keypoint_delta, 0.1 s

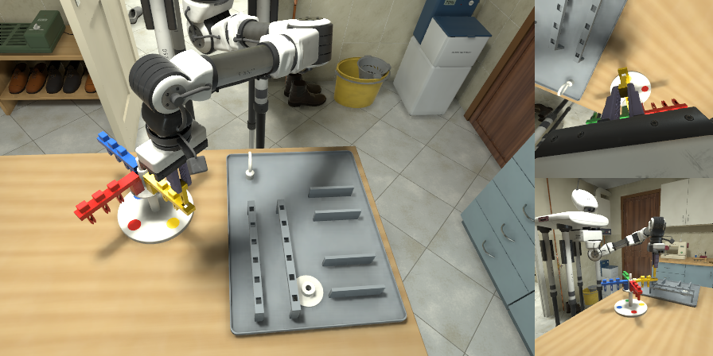R -135 518 401, -2 100 1, -64 0 -77, 14. Base. Camera 761, 4 78 63, 100 -5 0

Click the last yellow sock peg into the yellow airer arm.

R500501500491500489509500511 B500500500
